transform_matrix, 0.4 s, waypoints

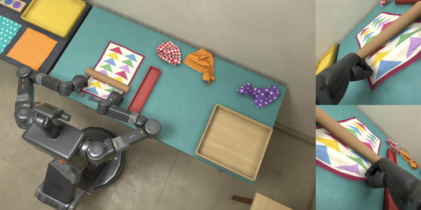R 408 -105 23, 3 0 -100, 100 -1 3, 0, tips 16 54 118, 20 58 125, 3 56 124, -12 54 122, -27 55 109. L 410 119 25, 3 0 -100, -100 2 -3, 0, tips 14 -47 124, 22 -50 126, 4 -47 125, -12 -47 122, -28 -49 109. Base. Camera 71 -559 1626, 25 11 -96, 43 -90 1
right matrix: 0.007 1.000 0.027 0.408 1.000 -0.007 0.005 -0.105 0.005 0.027 -1.000 0.023; gripper: 0.000; thumb: 0.016 0.054 0.118; index: 0.020 0.058 0.125; middle: 0.003 0.056 0.124; ring: -0.012 0.054 0.122; little: -0.027 0.055 0.109
left matrix: -0.015 -0.999 0.030 0.410 -1.000 0.015 0.004 0.119 -0.004 -0.030 -1.000 0.025; gripper: 0.000; thumb: 0.014 -0.047 0.124; index: 0.022 -0.050 0.126; middle: 0.004 -0.047 0.125; ring: -0.012 -0.047 0.122; little: -0.028 -0.049 0.109
base: 0.000 0.000 0.000

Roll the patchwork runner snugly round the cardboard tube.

right matrix: 0.007 1.000 0.026 0.411 1.000 -0.007 0.004 -0.106 0.004 0.026 -1.000 0.037; thumb: 0.019 0.068 0.109; index: 0.020 0.042 0.118; middle: 0.004 0.050 0.121
left matrix: -0.015 -0.999 0.030 0.412 -1.000 0.015 0.004 0.118 -0.004 -0.030 -1.000 0.037; thumb: 0.015 -0.043 0.124; index: 0.021 -0.050 0.126; middle: 0.004 -0.050 0.125; ring: -0.012 -0.051 0.122; little: -0.028 -0.053 0.109
